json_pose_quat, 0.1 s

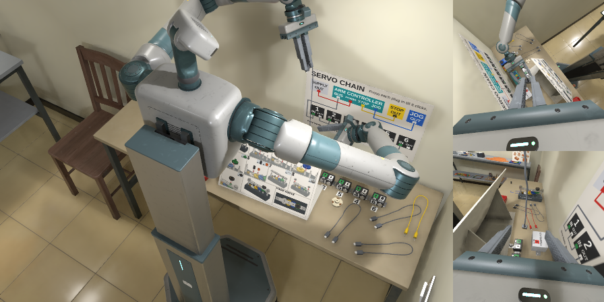R 501 -239 207, 0 86 -51, 100 0 -1, 92. L 487 -181 563, -20 -39 -90, -89 45 0, 14. Base. Camera -663 -660 1528, 52 40 -75, 53 -84 -8
{"right": {"position": [0.501, -0.239, 0.207], "rotation": [0.353, -0.619, -0.611, -0.345], "gripper": 0.092}, "left": {"position": [0.487, -0.181, 0.563], "rotation": [0.192, 0.513, -0.829, 0.116], "gripper": 0.014}, "base": [0.000, 0.000, 0.000]}

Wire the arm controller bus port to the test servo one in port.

{"right": {"position": [0.502, -0.241, 0.208], "rotation": [0.376, -0.605, -0.596, -0.371]}, "left": {"position": [0.496, -0.177, 0.563], "rotation": [0.190, 0.533, -0.816, 0.120], "gripper": 0.000}}
